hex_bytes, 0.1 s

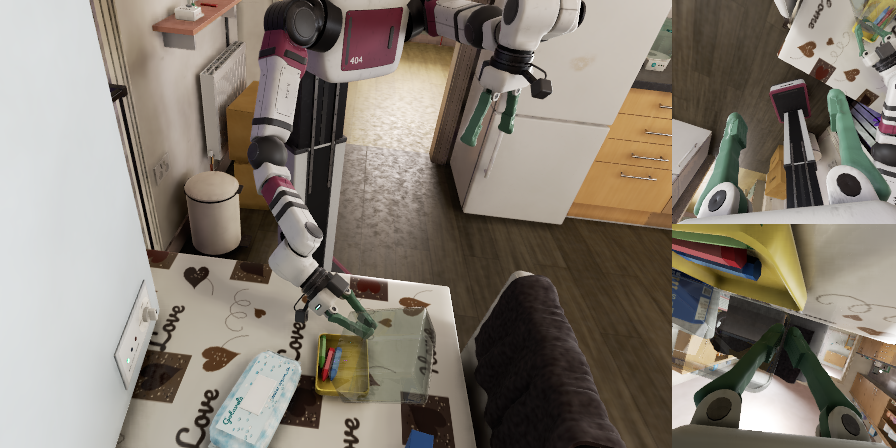R 125 683 565, 79 44 -42, 43 9 90, 2. L 318 332 759, 0 100 0, -80 0 -60, 100. Camera 739, 5 60 80, 100 -9 0

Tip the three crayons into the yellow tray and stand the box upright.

8038017FA8037B480EFED800800800800800800000
